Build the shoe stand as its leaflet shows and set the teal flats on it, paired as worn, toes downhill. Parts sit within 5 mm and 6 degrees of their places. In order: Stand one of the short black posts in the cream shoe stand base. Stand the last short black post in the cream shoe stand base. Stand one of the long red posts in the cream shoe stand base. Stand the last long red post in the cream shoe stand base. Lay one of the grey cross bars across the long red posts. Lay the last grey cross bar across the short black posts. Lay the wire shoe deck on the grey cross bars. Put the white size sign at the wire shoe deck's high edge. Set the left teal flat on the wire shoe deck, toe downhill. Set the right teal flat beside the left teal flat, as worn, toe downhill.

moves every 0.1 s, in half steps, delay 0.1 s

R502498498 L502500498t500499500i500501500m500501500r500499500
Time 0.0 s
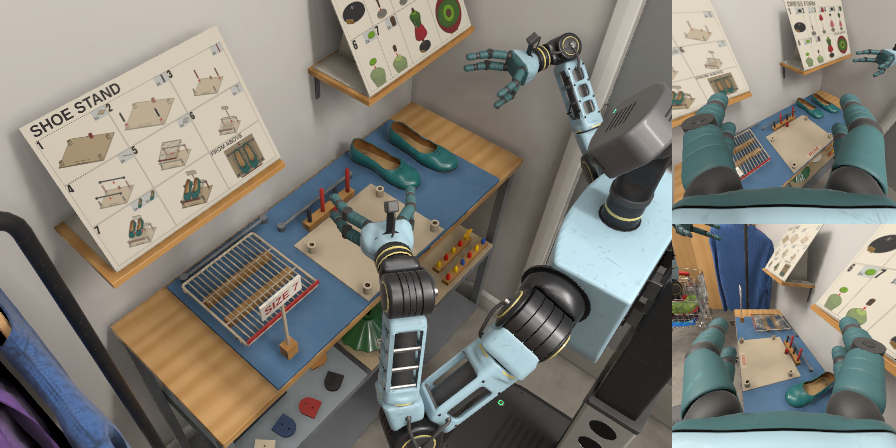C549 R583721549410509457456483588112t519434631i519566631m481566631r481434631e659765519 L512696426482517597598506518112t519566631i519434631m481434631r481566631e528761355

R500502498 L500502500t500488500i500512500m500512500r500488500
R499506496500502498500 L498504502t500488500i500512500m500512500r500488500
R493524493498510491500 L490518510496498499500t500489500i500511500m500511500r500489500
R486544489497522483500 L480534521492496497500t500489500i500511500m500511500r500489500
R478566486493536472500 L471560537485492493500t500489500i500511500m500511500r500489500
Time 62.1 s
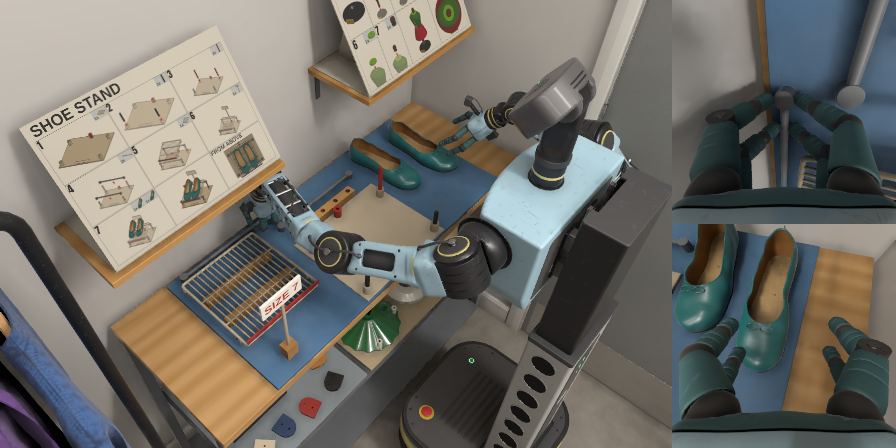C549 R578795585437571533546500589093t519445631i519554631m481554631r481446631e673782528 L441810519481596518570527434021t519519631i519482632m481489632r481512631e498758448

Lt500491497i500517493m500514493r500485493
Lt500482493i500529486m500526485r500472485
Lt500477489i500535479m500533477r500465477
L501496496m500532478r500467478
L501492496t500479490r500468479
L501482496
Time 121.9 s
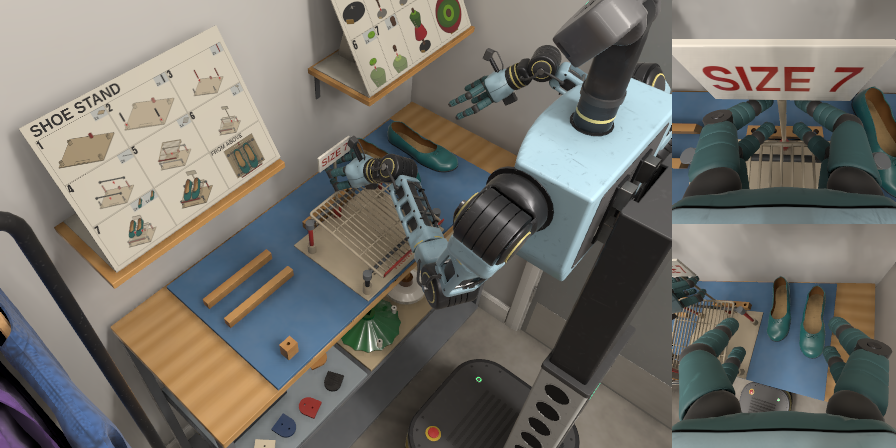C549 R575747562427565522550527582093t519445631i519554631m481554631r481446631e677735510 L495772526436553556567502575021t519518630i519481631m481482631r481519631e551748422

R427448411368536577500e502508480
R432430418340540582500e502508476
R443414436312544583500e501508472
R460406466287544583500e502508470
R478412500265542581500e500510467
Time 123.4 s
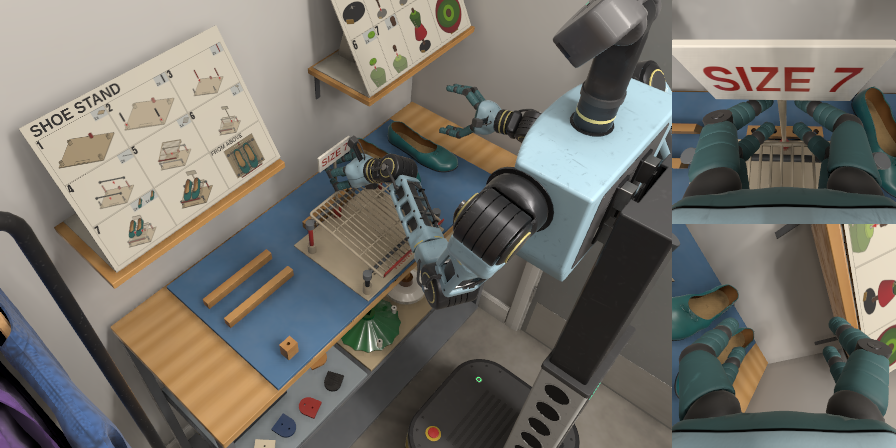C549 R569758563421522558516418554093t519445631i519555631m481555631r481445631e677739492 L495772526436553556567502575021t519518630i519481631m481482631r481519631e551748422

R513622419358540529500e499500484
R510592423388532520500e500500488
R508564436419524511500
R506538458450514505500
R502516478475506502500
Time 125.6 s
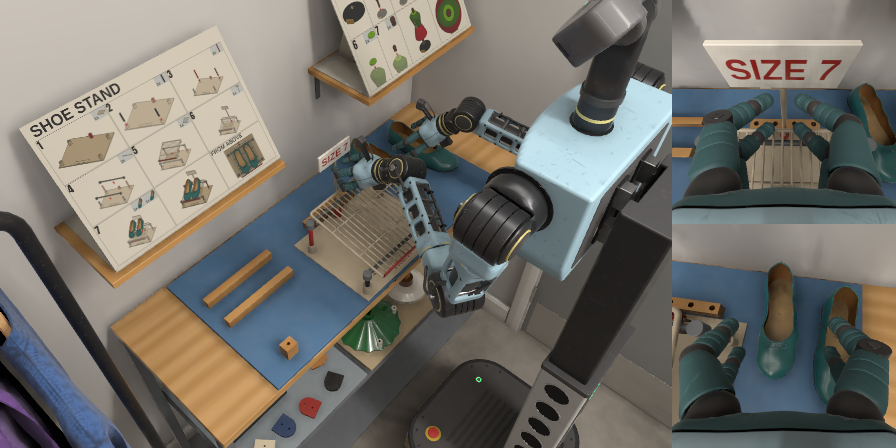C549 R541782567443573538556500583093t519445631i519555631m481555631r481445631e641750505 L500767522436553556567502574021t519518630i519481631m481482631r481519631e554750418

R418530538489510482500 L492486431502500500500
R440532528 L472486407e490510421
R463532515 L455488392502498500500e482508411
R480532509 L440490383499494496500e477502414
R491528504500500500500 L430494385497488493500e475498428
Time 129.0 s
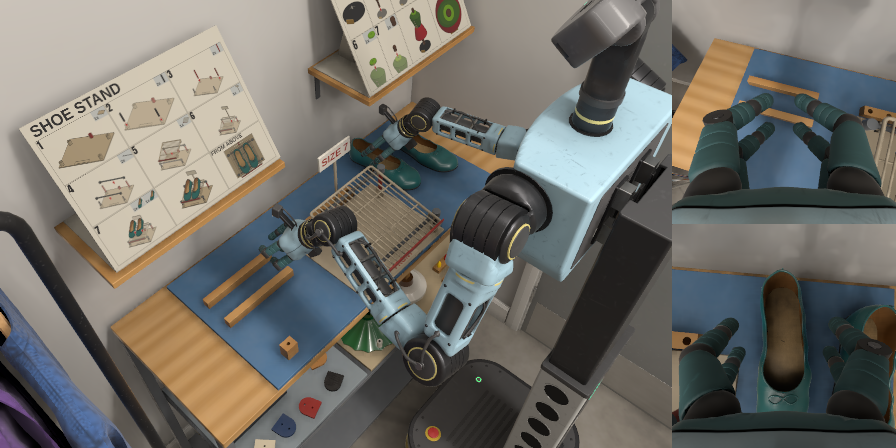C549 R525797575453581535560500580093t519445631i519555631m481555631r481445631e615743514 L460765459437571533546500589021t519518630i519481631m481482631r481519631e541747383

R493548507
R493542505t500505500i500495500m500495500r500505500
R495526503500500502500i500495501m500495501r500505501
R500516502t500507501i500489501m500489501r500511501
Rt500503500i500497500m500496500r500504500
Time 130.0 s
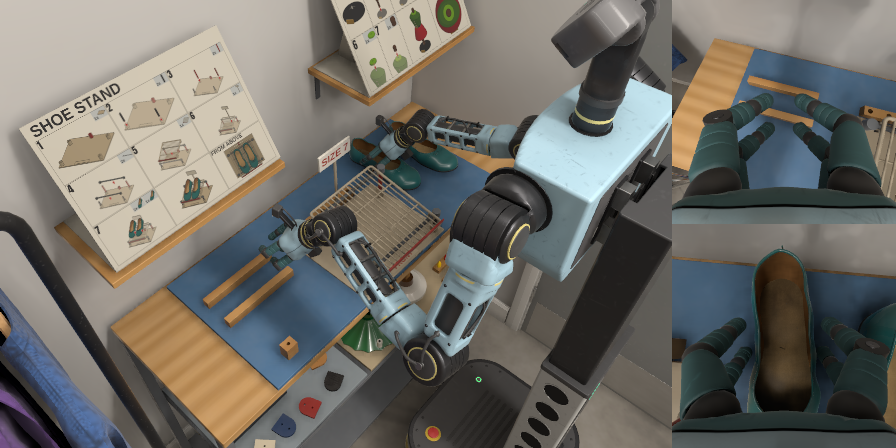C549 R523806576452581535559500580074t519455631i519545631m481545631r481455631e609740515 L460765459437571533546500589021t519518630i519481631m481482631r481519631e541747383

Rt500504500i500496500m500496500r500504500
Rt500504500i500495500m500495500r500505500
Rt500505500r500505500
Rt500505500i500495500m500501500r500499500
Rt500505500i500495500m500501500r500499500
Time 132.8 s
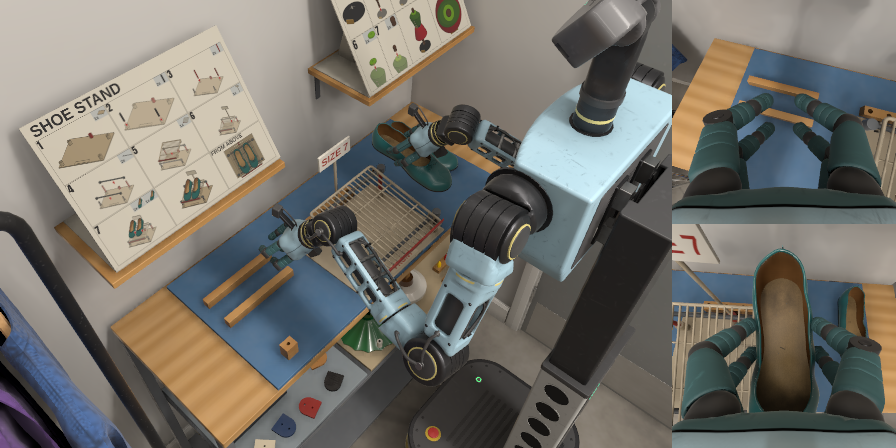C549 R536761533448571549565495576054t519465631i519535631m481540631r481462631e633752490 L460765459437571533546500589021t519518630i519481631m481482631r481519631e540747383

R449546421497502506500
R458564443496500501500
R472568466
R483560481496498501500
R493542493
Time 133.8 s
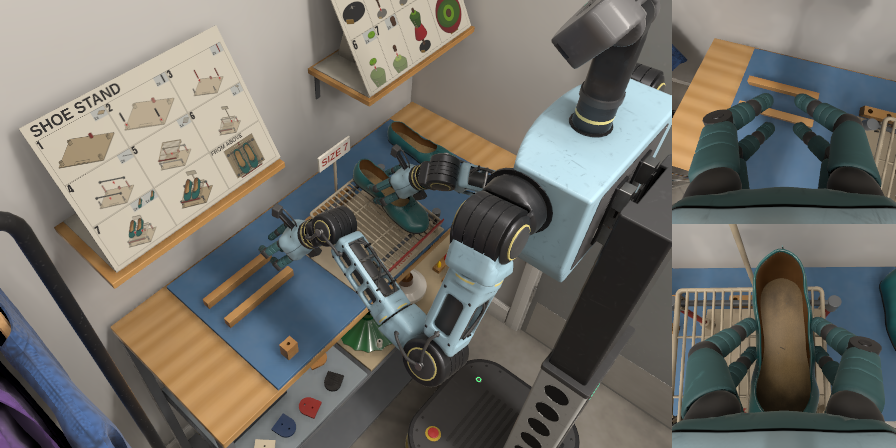C549 R524776516446568550568500574054t519465631i519535631m481540631r481462631e629751482 L460765459437571533546500589021t519518630i519481631m481482631r481519631e540747383

hold
hold
R504498501
R506498501
hold
R504498501
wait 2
R502498500498502498500
R502498500499504494500
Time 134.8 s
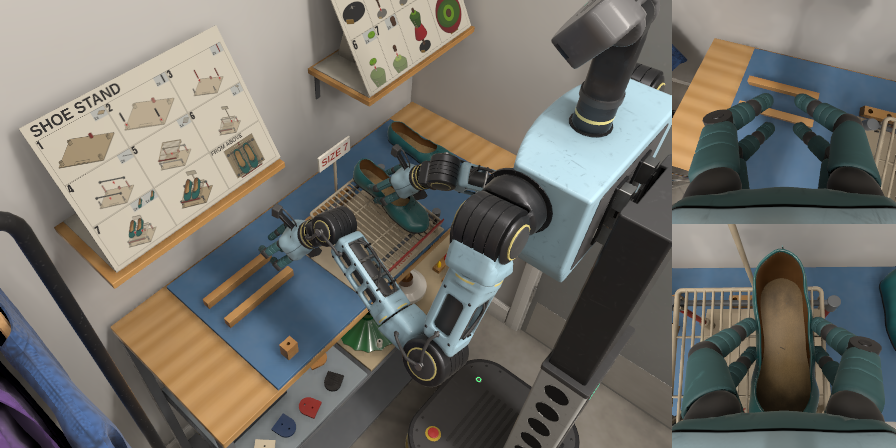C549 R524776517446568549567500574054t519465631i519535631m481540631r481462631e629751482 L460765459437571533546500589021t519518630i519481631m481482631r481519631e540747383

R502500500497504493500
R502504500
R502508502
R502512502
R502512502
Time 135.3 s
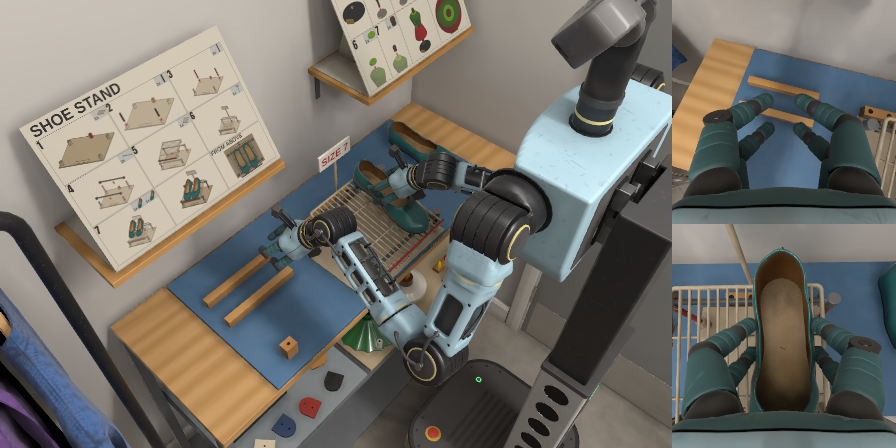C549 R524777517449570550569499573054t519465631i519535631m481540631r481462631e627751481 L460765459437571533546500589021t519518630i519481631m481482631r481519631e540747383

R502512502
R502512502
R502510500
R502506500
hold
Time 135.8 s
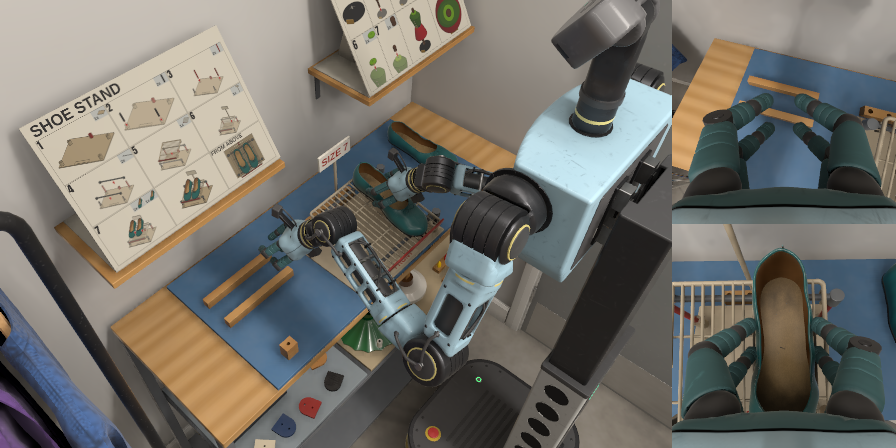C549 R523779517449570550569499573054t519465630i519535631m481540631r481462631e627751481 L460765459437571533546500589021t519518630i519481631m481482631r481519631e540747383

R502502500500500498500
hold
R502498500500500500500
hold
hold
hold
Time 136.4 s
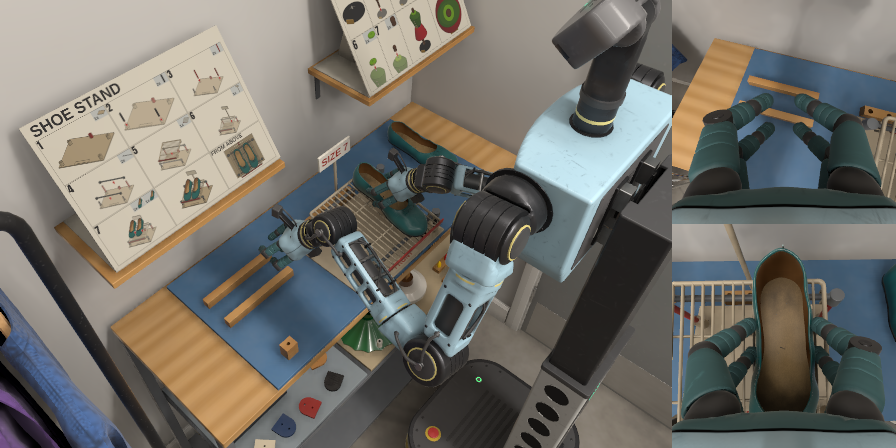C549 R523779517449570550569499573054t519465630i519535631m481540631r481462631e627751481 L460765459437571533546500589021t519518630i519481631m481482631r481519631e540747383

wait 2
R502500500t500506500i500488499m500488499r500510499
R502500500500500498500t500502500i500497500m500497500r500503500
Rt500499500i500501500m500501500r500499500
Rt500497500i500503500m500503500r500497500
Rt500494500i500506500m500505500r500495500
Rt500490500i500510500m500508500r500492500
Rm500506500r500494500
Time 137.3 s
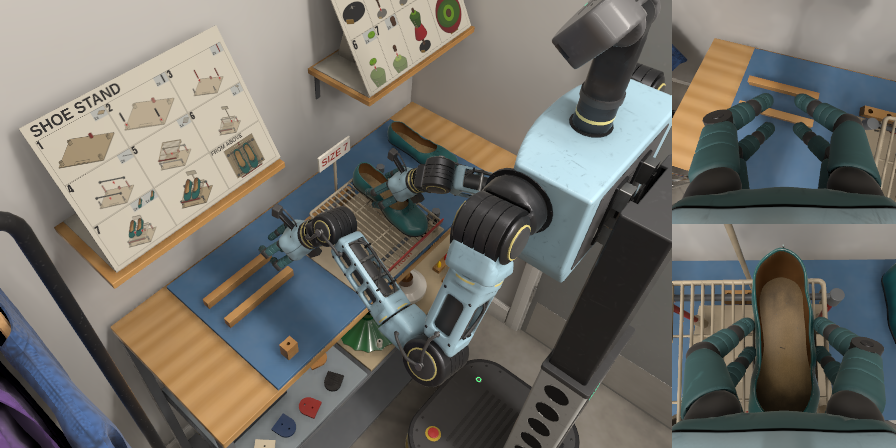C549 R523780517449570550569498573061t519461631i519539631m481543631r481459631e627751481 L460765459437571533546500589021t519518630i519481631m481482631r481519631e540747383

Rt500496501i500505500m500500499r500498500
R504496499i500501500
R504492499t500501500m500498500
R507484497
R509466494
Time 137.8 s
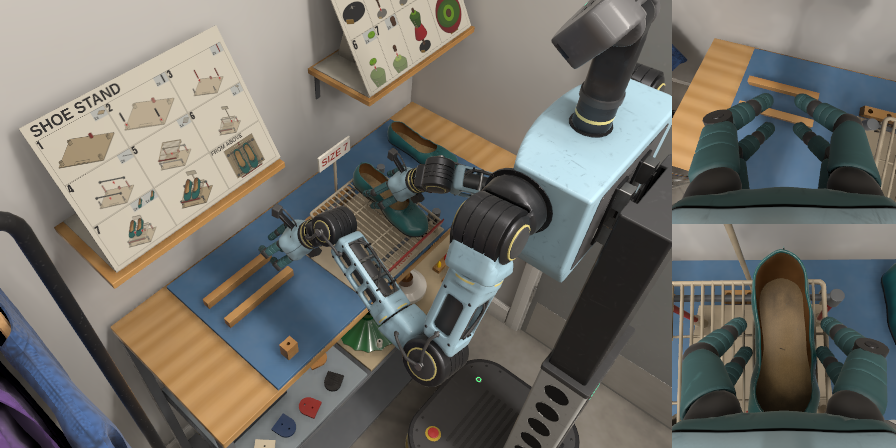C549 R524779517449570550569498573076t519454631i519546631m481546631r481454631e627751481 L460765459437571533546500589021t519518630i519481631m481482631r481519631e540747383

R512448490t500495500i500505500m500505500r500495500
R516432489502496498500
R521426494507488495500t500493500i500506500m500506500r500494500
R531428506512476488500t500494500i500506500m500506500r500494500
R540440524519464483500e523506549
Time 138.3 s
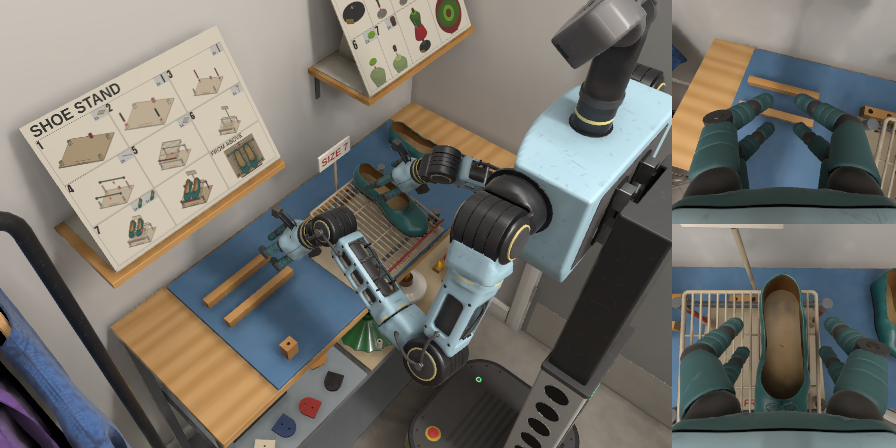C549 R526769515449570550567497574085t519449631i519550631m481550631r481449631e627751480 L460765459437571533546500589021t519518630i519481631m481482631r481519631e540747383

R550456550529452477500e541506577
R554472569533442474500e553502597
R552486581538436470500e561494609
R548494582540434471500e564484616
R542502583540432469500
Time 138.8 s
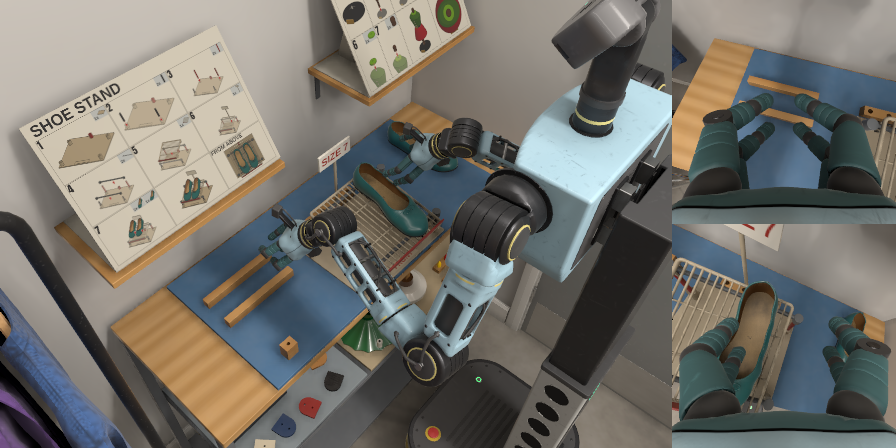C549 R535760525444570544535472589093t519445631i519555631m481555631r481445631e636752495 L460765459437571533546500589021t519518630i519481631m481482631r481519631e540747383

R538506580540432469500
R532510579541432467500
R529510576542434469500
R527512574543434467500
R525512574543434467500
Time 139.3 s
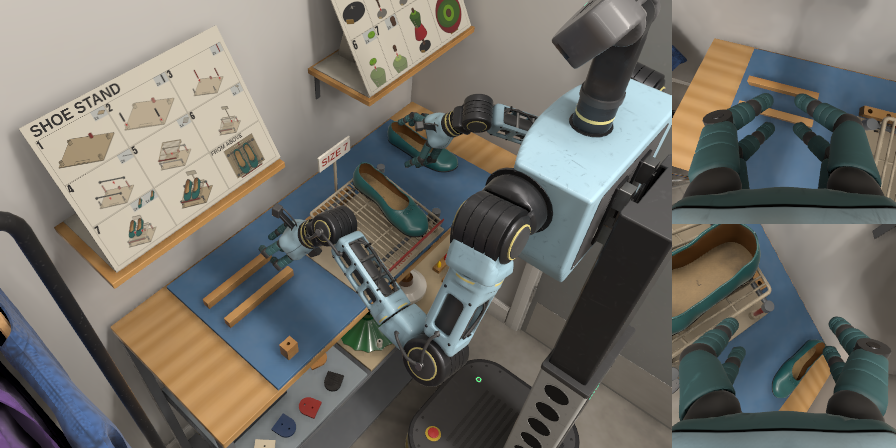C549 R542762542440571536482443580093t519445631i519555631m481555631r481445631e649744518 L460765459437570533546500589021t519518630i519481631m481482631r481519631e540748383

R523514573541434467500
R523514571541434465500
R521516571541434465500
R521516571543434465500
R519518571541436465500
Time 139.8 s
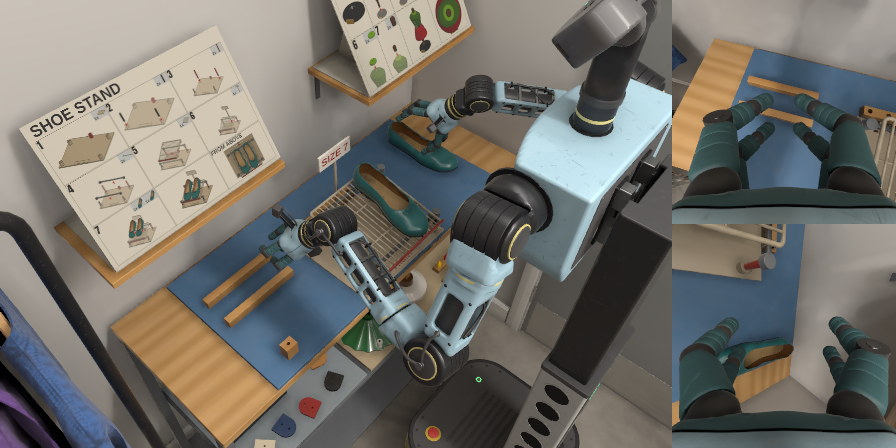C549 R547765557442576530436435541093t519445631i519555631m481555631r481445631e655731534 L460765459437570533546500589021t519518630i519481631m481482631r481519631e540748383

R519518571541436463500
R519520571542436461500
R519524571542434461500
R519528573540434461500
R519534575540436461500
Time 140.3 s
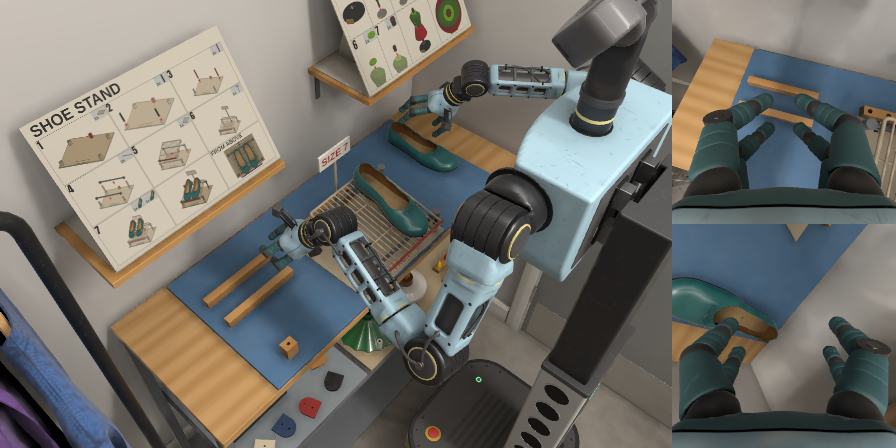C549 R551770572450582528414452486093t519445631i519555631m481555631r481445631e654722543 L461765459437570533546500589021t519518630i519481631m481482631r481519631e540748383

R519542575540436461500
R515552570539436463500
R511566561535440466500
R505574548532448471500
R500572531522464478500
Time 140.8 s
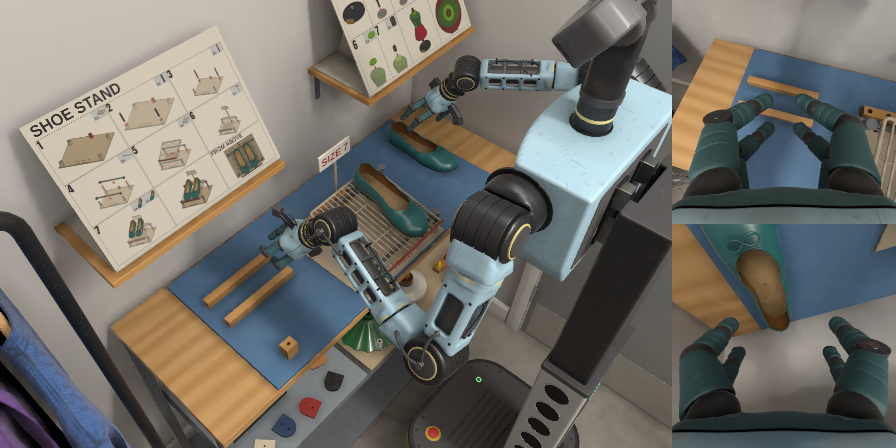C549 R554780588459586530423486438093t519445631i519555631m481555631r481445631e648719546 L461765459437570533546500589021t519518630i519481631m481482631r481519631e540748383

R495562515515478486500
R495542505
R498524500
R500510498
hold
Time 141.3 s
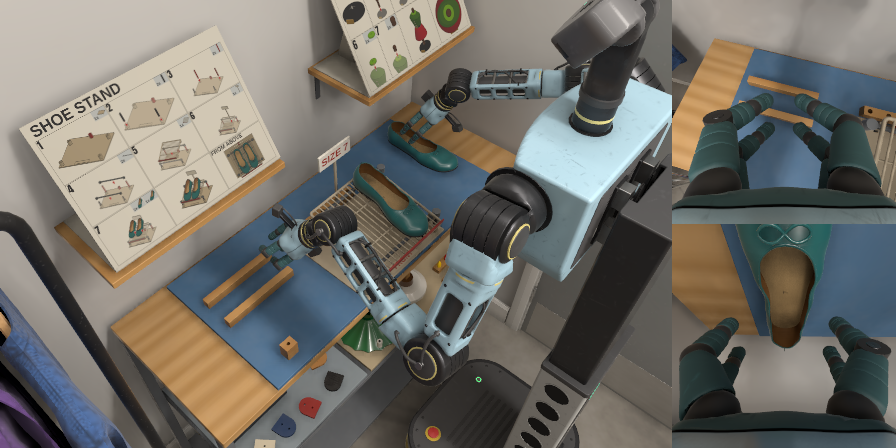C549 R554792593463587532434500424093t519445631i519555631m481555631r481445631e641722545 L460765459437571533546500589021t519518630i519481631m481482631r481519631e541748383

R500500498
hold
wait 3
R499498496
hold
hold
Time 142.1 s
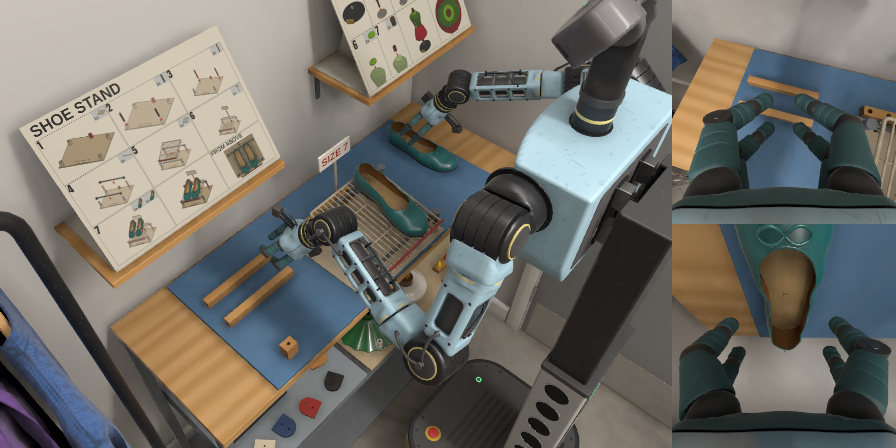C549 R554792592463587533434500425093t519445631i519555631m481555631r481445631e641722545 L461765459437571533546500589021t519518630i519481631m481482631r481519631e540748383

hold
hold
R500502498
R500508500500498500500
R496522499
R494536501502498500500
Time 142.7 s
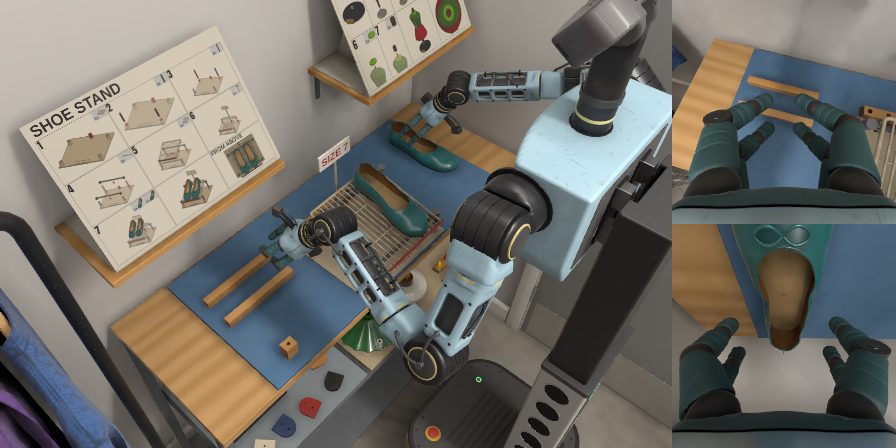C549 R553793592463587532435500424093t519445631i519555631m481555631r481445631e641722544 L461765459437571533546500589021t519518630i519481631m481482631r481519631e540748383

R492546501502498502500
R491552502t500505500i500496500m500496500r500504500
R493550503
R495542503t500505500i500496500m500496500
R498528502t500503500i500496500m500496500r500504500
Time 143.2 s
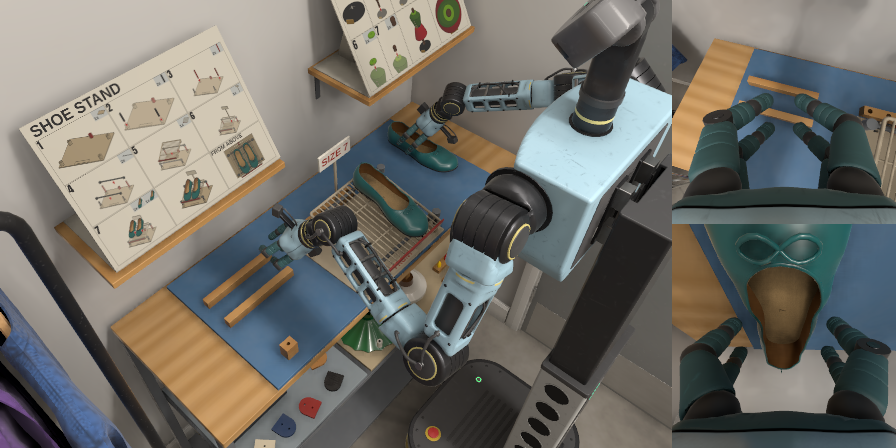C549 R551803593462587532436500423086t519449631i519552631m481552631r481448631e635726542 L460765459437571533546500589021t519518630i519481631m481482631r481519631e540748383

R498516502t500504500i500495500m500495500r500505500
Rt500501500i500498500m500498500r500502500
Rt500504500i500494500m500494500r500506500
Rt500499500i500501500m500501500r500500499
Rt500505500i500496500m500495500r500504500
Rt500505500i500496500r500504500
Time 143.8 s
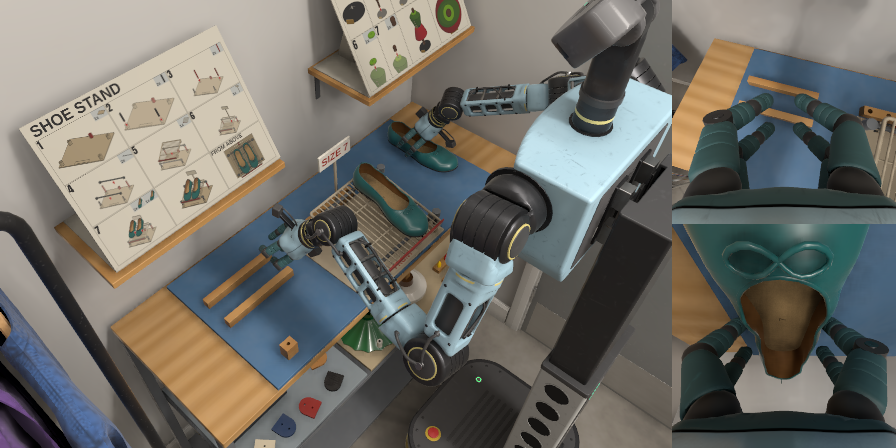C549 R551806594462586532436500424076t519454631i519546631m481546631r481454631e632727541 L460765459437571533546500589021t519518630i519481631m481482631r481519631e540748383

Rr500505500
Rt500505500i500496500m500496500r500505500
Rt500505500i500496500m500495500r500505500
Rt499500500i500501500r500505500
Rt500499500m500495500r500505500
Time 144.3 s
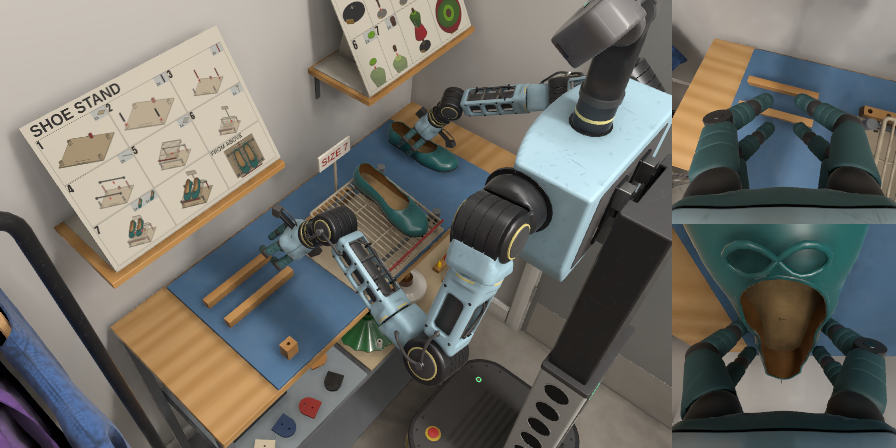C549 R551806594462586532436500424068t519459631i519543631m481541631r481459631e632727541 L460765459437571533546500589021t519518630i519481631m481482631r481519631e540748383

Rm500495500r500505500
Rm500500499r500501500
Rt500505500i500494500m500494500r500506500
Rt500509499i500487499m500487498r500513498
Rt500512499i500481499m500481498r500518497
hold
R502494498
R502486498i500485498
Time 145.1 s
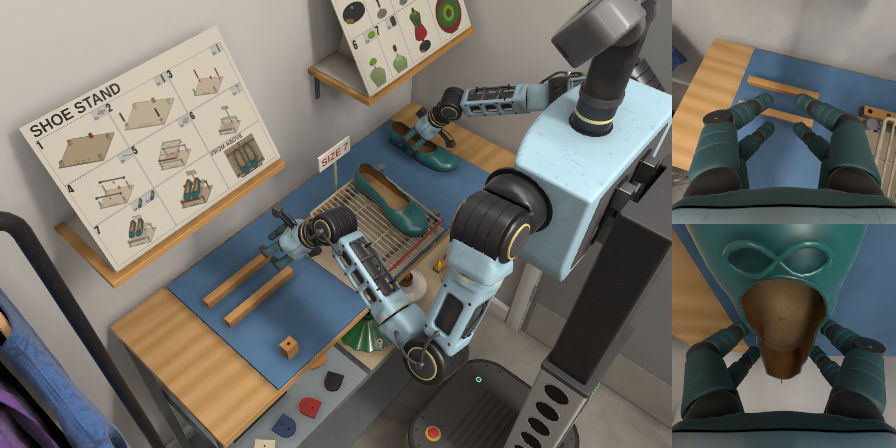C549 R550806594462586533436500424063t519461631i519541631m481536631r481464631e632727541 L460765459437571533546500589021t519518630i519481631m481482631r481519631e540748383

R503466496
R501444492
R498420477
R494406458
R488400433500498502500
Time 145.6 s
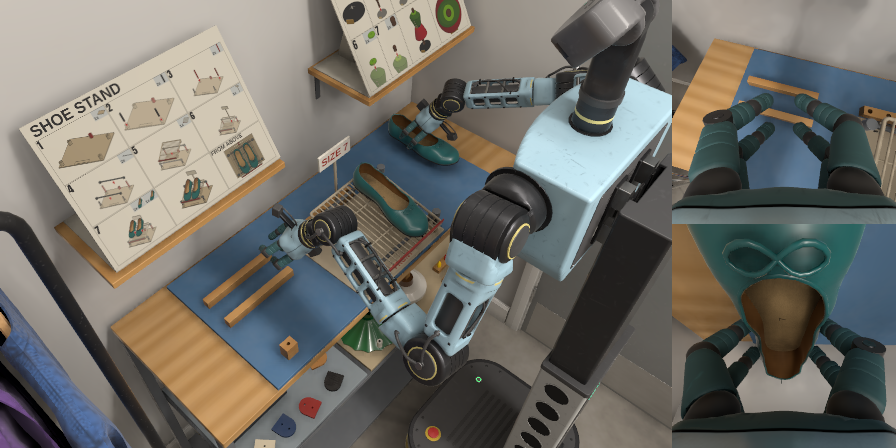C549 R550797592461586533435500424063t519461631i519540631m481536631r481464631e637725543 L460765459437571533546500589021t519518630i519481631m481482631r481519631e541748383

R484402412502498502500
R481408397503498505500
R476414388505498507500
R473422383505498507500e504496501
R470428378504500509500
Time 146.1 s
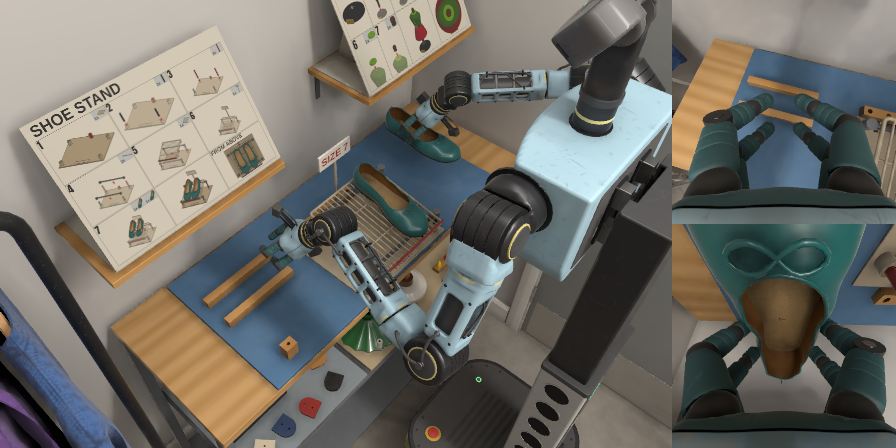C549 R546778573459584535436500423063t519461631i519540631m481536631r481464631e644721545 L461765459437571533546500589021t519518630i519481631m481482631r481519631e540748383

R466434376504500509500
R463440373504500509500
R459446372505500507500
R455450372507500507500
R450458373507502507500
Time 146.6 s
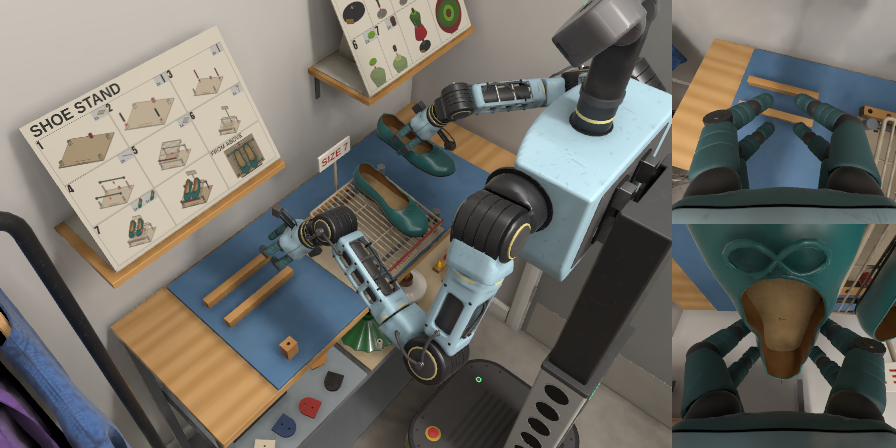C549 R538765548454580538436500423063t519461631i519540631m481536631r481464631e640724543 L461765459437571533546500589021t519518630i519481631m481482631r481519631e541747383

R448464372505502507500
R444472372505502507500
R440482373505502505500
R436494374503504505500
R431506377503504505500
